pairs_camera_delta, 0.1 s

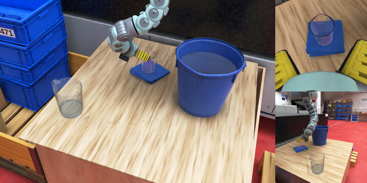R 1 -181 1337, 48 12 87, 76 44 -48, 87. Camera 1444, 2 -76 -65

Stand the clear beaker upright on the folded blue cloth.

position x=-2 y=-8 z=-14 rotation rx=+0.4 ry=+0.5 rz=-0.5
